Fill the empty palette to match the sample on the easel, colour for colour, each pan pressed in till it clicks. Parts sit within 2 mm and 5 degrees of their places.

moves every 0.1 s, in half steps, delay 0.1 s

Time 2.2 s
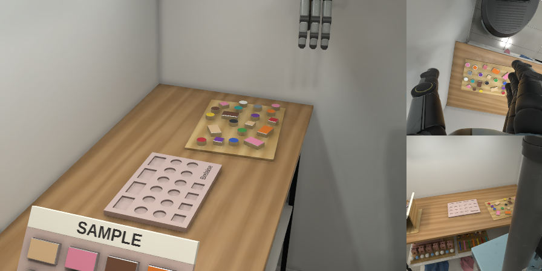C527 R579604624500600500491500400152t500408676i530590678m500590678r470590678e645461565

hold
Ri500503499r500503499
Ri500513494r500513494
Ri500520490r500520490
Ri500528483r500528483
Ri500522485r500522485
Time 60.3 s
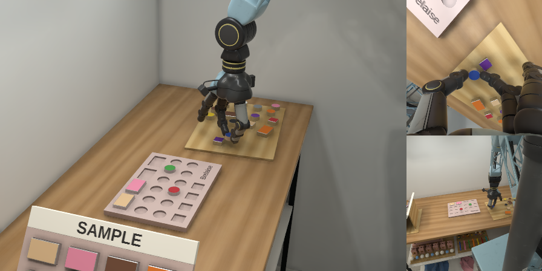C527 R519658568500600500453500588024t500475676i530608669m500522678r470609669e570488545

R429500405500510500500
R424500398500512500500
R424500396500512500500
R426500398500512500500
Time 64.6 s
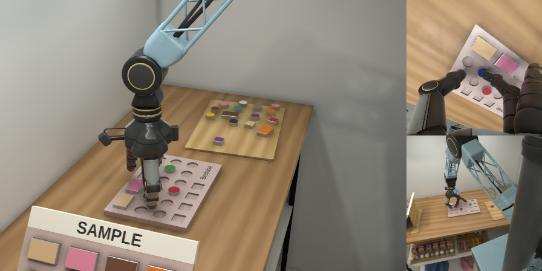C527 R473660497502600493479507598035t500470676i530618663m500527678r470621661e553509500

R503524496498500500500t500501500i500505496m500500501r500505496
Rr500505496
R501520494
Rm500501503
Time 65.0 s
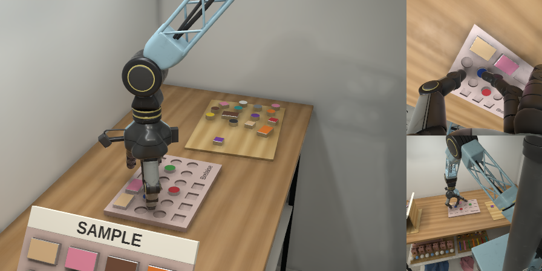C527 R473661498501600494480506598033t500470676i530624658m500526676r470624657e552510500

Ri500502498m500501504
R501512494t500502499i500501499m500500502r500500499
R501496494t500503499i500498502m500499501r500497502
R505488497500500500500t500499500i500503497m500501502r500503497
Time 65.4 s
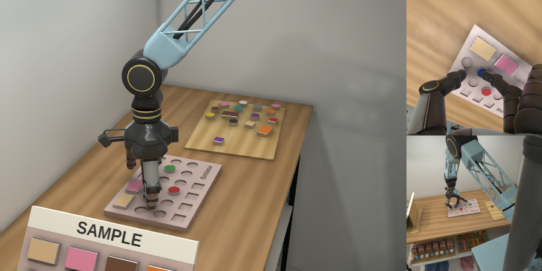C527 R473661497501600494480506598033t500471676i530622659m500527677r470621660e553510499

R508484503506500501500r500505496
R518482523510498502500t500498501i500504496m500501501r500509492
R536486555508498501500i500504496r500505496
R555490586506500501500
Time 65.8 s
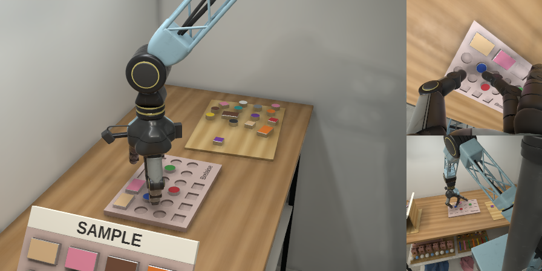C527 R475658500501600499479501598034t500470676i530622660m500527678r470624657e555507497

R568492605502500500500i500505496
R573494609
R574496616i500503497
R576496616r500502498
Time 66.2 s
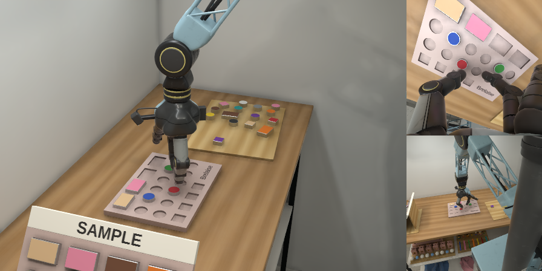C527 R489657521500600500479500598034t500470676i530625657m500527678r470623658e560499507

R574496614500498500500
R575496612
R576498614
R574500614
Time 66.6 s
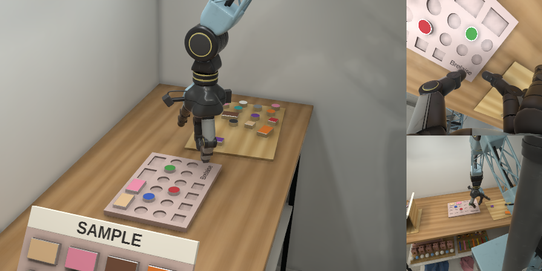C527 R504656545499600500478500597034t500470676i530625656m500527678r470623659e564492522

R574500614
R574500614500498498500
R576500614
R574502614
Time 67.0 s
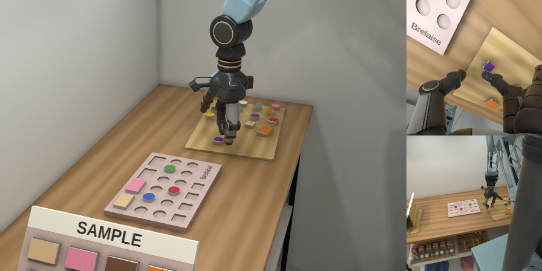C527 R519656568500600500476500597034t500470676i530625656m500527678r470623659e570488538

R574502614
R574504614
R574504614
R577504612500498498500
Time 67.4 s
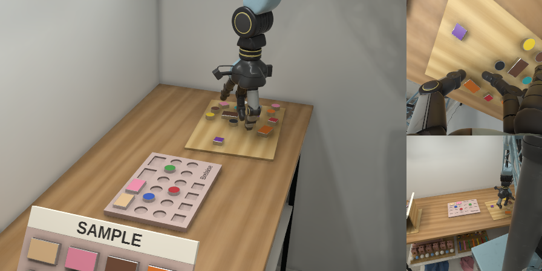C527 R534657592500600500477500597034t500470676i530625656m500527678r470623659e576486555

R575506612
R570506605
R561506593
R549504573502500500500
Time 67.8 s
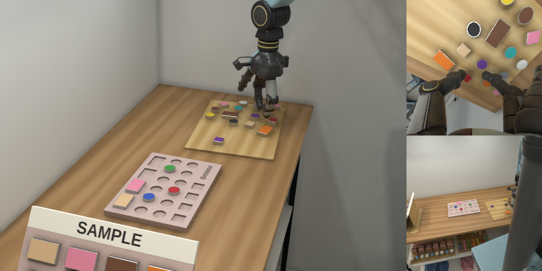C527 R549658614500600499476501597034t500470676i530625656m500527678r470623659e583487571

R534502552
R519500530
R508500512
hold
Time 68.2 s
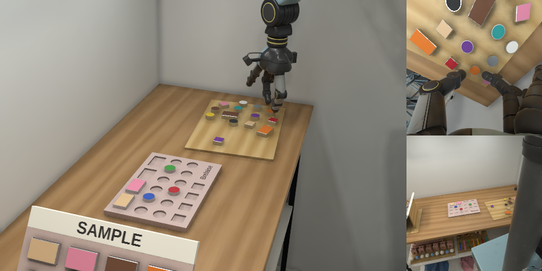C527 R555658624500600500475500597034t500470676i530625656m500527678r470623659e587488578

hold
R500506500500498500500
R500512502
R500522502
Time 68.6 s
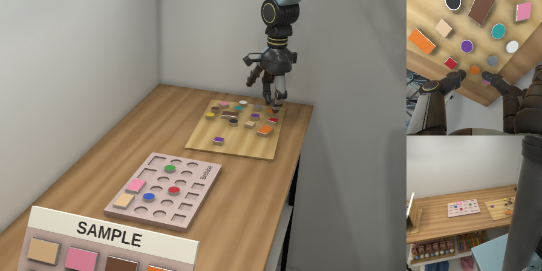C527 R555659624500600500475500597034t500470676i530625656m500527678r470623659e587488579

R498530500
R500528500
R500518500
hold
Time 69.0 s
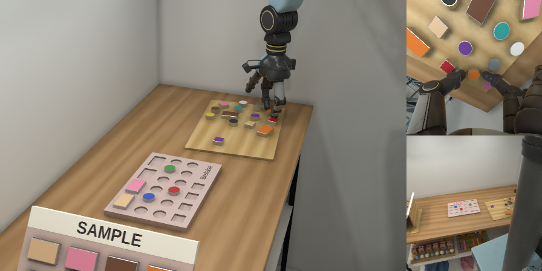C527 R555664624500600500475500597034t500470676i530625656m500527678r470623659e585492582

R500504498t500502500m500497500r500502498
R500504500t500505500m500494500
hold
Rt500506500m500494500
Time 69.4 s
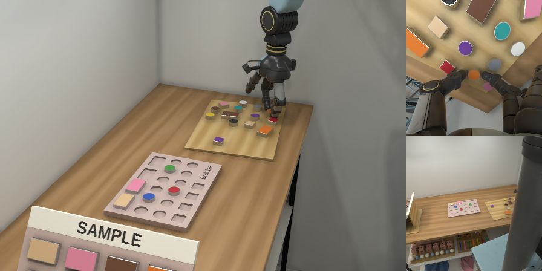C527 R555664624500600500474500597030t500472676i530625656m500524678r470622659e585492582

Rt500506500m500494500
Rt500501500m500499500
Rt500503499i500497503m500494498r500501499
Rt500504498i500493506r500498501
Rt500505499i500493506m500493498r500496503
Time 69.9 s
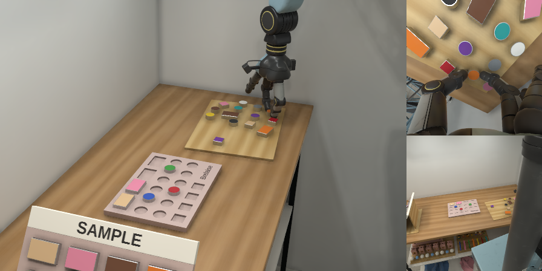C527 R555664624500600500475500597025t500474676i530624657m500522678r470621660e585492582

Rt500505499i500493506r500497502
Ri500493505r500499500
hold
hold
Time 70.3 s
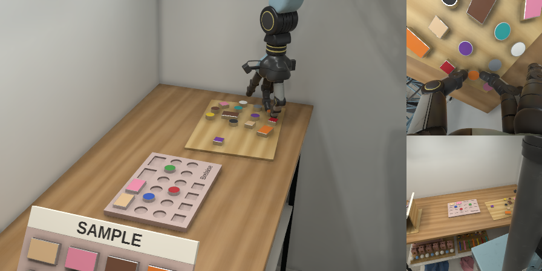C527 R555664624500600500474500597024t500474676i530615665m500521678r470611668e585492582

R502488500i500496503r500504497
R500472500i500495503
R495466493
R485474479t500504499i500498501m500494498r500505496e506482479
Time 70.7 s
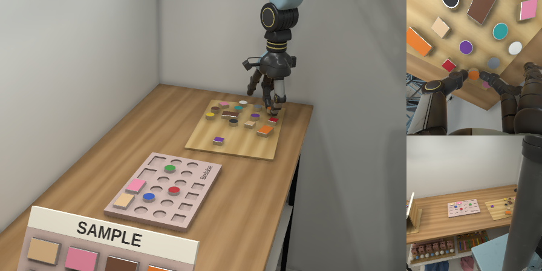C527 R555661624500600500475500597024t500474676i530609669m500521678r470611668e586490581

R464486451i500501499
R444494424i500502499r500505496
R427498403500498500500
R421500391
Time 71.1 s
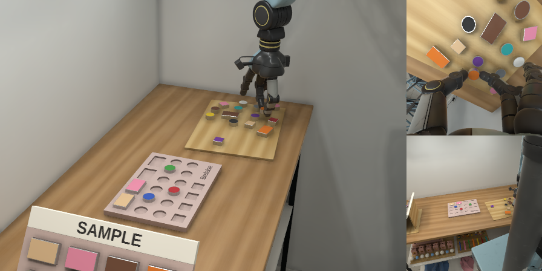C527 R547658612500600500475500597024t500474676i530610668m500521678r470611668e584487574

R417500387500498500500
R416500385500498500500
R416500385
R417500387500498500500m500493498
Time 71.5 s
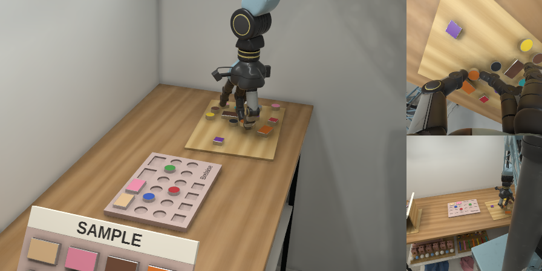C527 R530658589500600500473500596024t500474676i530610668m500521678r470612668e575488557

R417500387i500499501r500504497
R416500385498496502500i500498501
R418500385
R419500389500498502500
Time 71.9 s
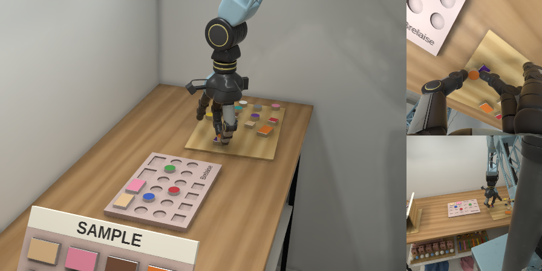C527 R513658565500600500472500596024t500474676i530609669m500521678r470613667e567490540

R424502396i500501499m500494498
R434502410500498500500
R452500435
R470500459
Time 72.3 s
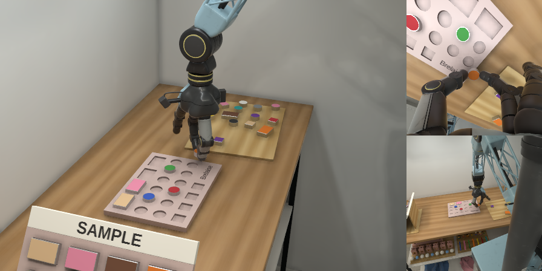C527 R498658545500600500471500596024t500474676i530609669m500521678r470613667e562494525

R487498482
R497498495
hold
hold
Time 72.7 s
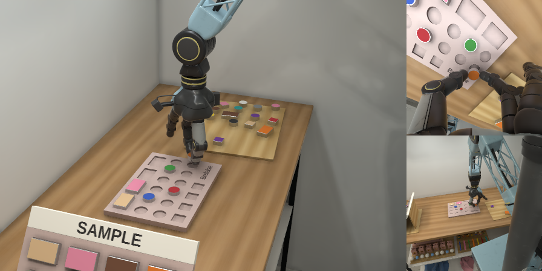C527 R496658541500600500471500596024t500474676i530609668m500521678r470613667e560496522

R498508502i500501499r500503497
R498518502
R498524502
R500522502t500503499m500496499r500504497
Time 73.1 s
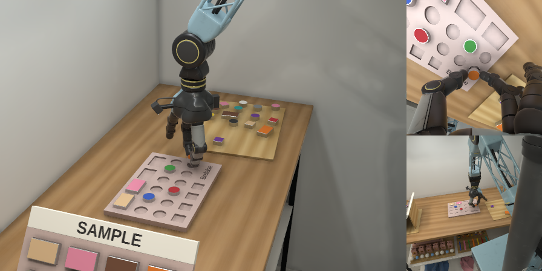C527 R495661542500600500471500596024t500474676i530610668m500521678r470611668e559497522

R500512502t500501500m500498500r500503498
Rt500499500i500499500m500501500r500502499
hold
Rt500499500m500501500
Rt500498500m500501500
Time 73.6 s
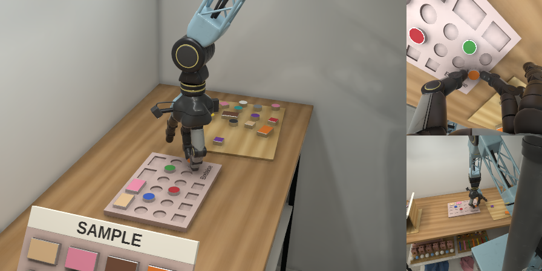C527 R495663542500600500471500596026t500473676i530609668m500523679r470613667e558499523

Rt500496500m500503500
Rt500494500m500505500
Rt500494500m500506500
hold
Rt500497500
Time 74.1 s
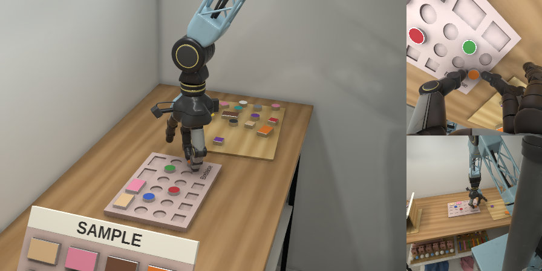C527 R495663542500600500471500596034t500469676i530609668m500526678r470613667e558499523

Rm500502500
R500500500t500501500i500516489m500499500r500512490
R500492500t500505499i500513492m500494498r500510492
R501484496i500504498r500505496
R507478485494500499500i500494505m500495499r500498502
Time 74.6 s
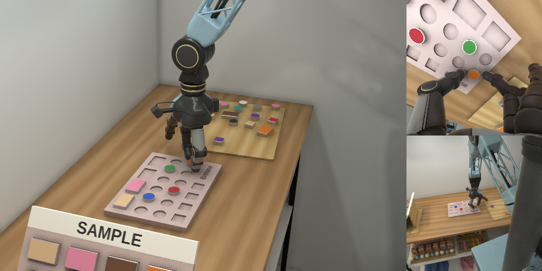C527 R495662542500600500471500596036t500468676i530620661m500527678r470620661e558498523

R511480471488500496500t500501500i500504497m500503501r500503497
R511498473488500496500
R505516481492500497500
R504524490r500505496
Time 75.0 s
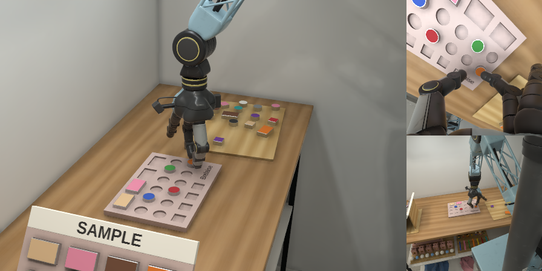C527 R497659537501600494471506595031t500471675i530623659m500525678r470620661e560496525

R501520496498500500500
R503520496
hold
Rm500502503
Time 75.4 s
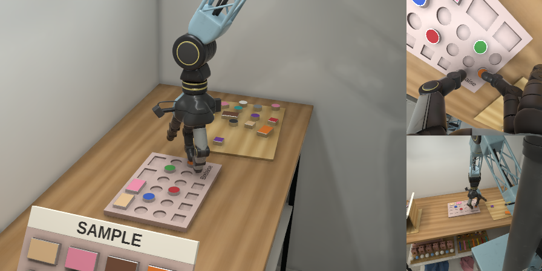C527 R497661537502600494471506595032t500471676i530623658m500526676r470624657e559497525

hold
R503514494m500504503r500499500
R503502494t500503499i500499501m500500501r500496503
R503488496i500496503m500499501r500493506
R502484502502500500500i500494505r500494505
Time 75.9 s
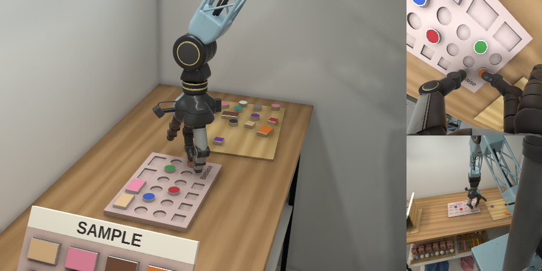C527 R497661536502600494471506595033t500471675i530623658m500527677r470623658e559497525

R504482515510500504500t500498501i500503497m500501501r500503497
R509484542512500504500
R514486575508498501500r500506495
R518490609
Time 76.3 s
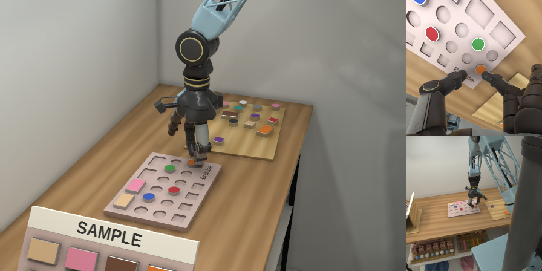C527 R498658539500600499470501596032t500472675i530623659m500526677r470622659e562494522

R520494623
R521496629500498500500
R523496632
R523498632500498500500
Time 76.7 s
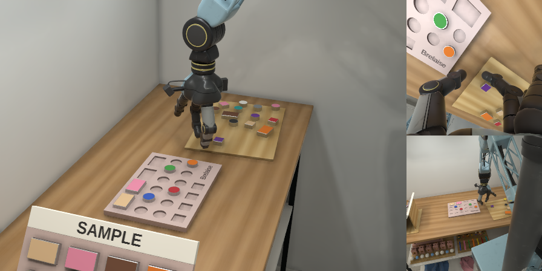C527 R502656563500600500469500595033t500471676i530625657m500527678r470625656e563493536

R523500630
R523504630
R523504630500498500500
R523506630
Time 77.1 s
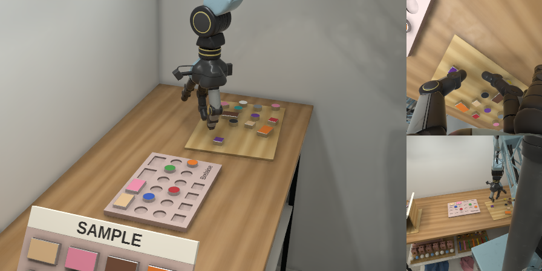C527 R506656590500600500468500595033t500471676i530625657m500527678r470625656e565495552

R521506627502498500500
R519508615
R516506598
R513506569
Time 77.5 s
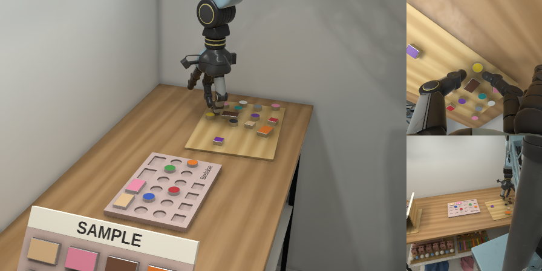C527 R510657616500600500467500594033t500471676i530625657m500527678r470625656e566500567

R509504542
R503500519
hold
hold
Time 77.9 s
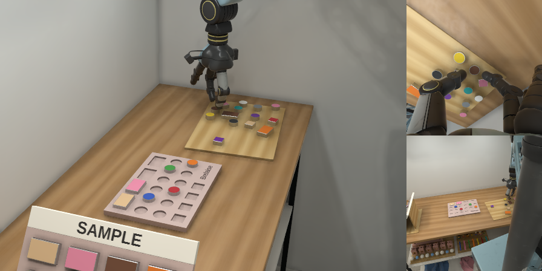C527 R512658627500600500467500594033t500471676i530625657m500527678r470625656e567503574

hold
R500506498500498500500
R500514500
R498524500
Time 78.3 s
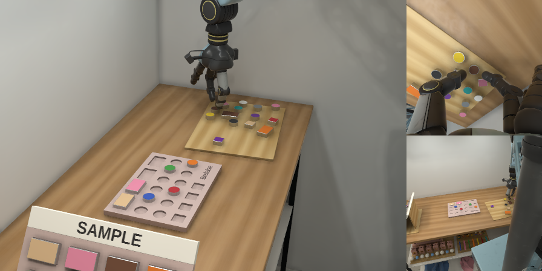C527 R512658627500600500466500594033t500471676i530625657m500527678r470625656e567503574

R498530498
R500526498
R500518500
hold
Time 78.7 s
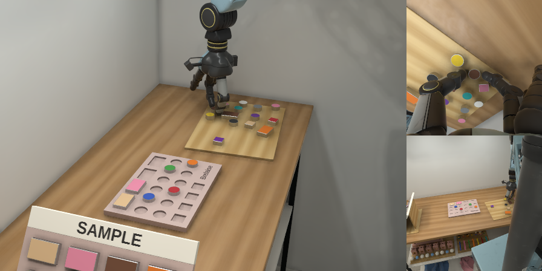C527 R512664627500600500466500594033t500471676i530625657m500527678r470625656e565506575

hold
hold
Rt500503500m500497500
Rt500505500m500496500
hold
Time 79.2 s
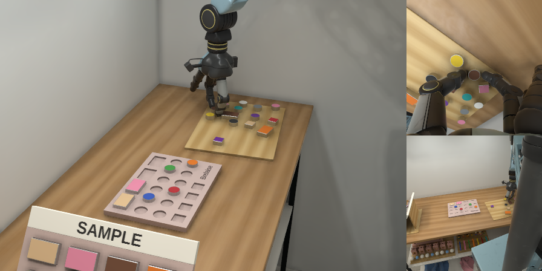C527 R512664627500600500466501594032t500471676i530625657m500526678r470625656e565507576

Rt500505500m500496500
Rt500505500m500496500
Rt500505500m500496500
Rt500502499m500499499
R500506502t500504498i500495505m500496498r500495505
Ri500493506r500493506
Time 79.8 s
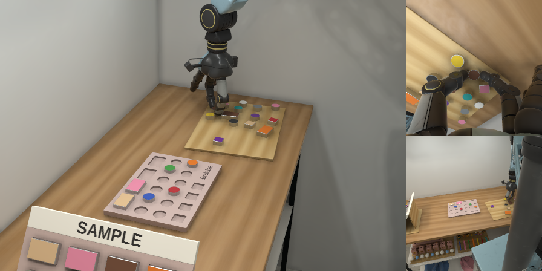C527 R512664626500600499466501594025t500474676i530625657m500522678r470625656e565507576

Ri500493506m500495499r500493506
Ri500493505r500494505
Ri500493505r500493505
Ri500494505
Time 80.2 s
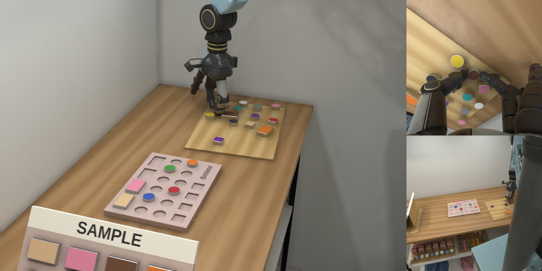C527 R512664626500600499466501594024t500474675i530617663m500522677r470618663e565507576

R500496502i500493504
R500480502i500496502r500496502e512484500
R499468496i500500499r500496502e515478494
R498468489i500499500r500497502e510478488
